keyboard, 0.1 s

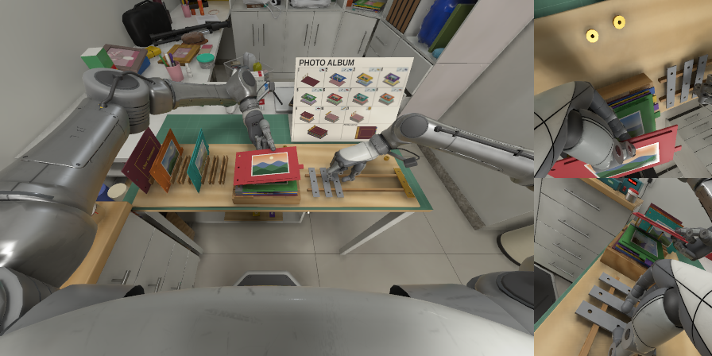R 242 504 342, -13 98 -12, -99 -13 2, 11, tips 17 32 123, 18 71 124, 7 47 80, -11 44 71. L 16 408 394, 38 0 -93, -4 -100 -1, 0, tips 17 -43 134, 18 -58 135, 7 -48 68, -11 -47 60. Base. Head 0 55. Camera 540, 0 82 57, 100 0 0

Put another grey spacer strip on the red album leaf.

R> f4 L> f4 s1
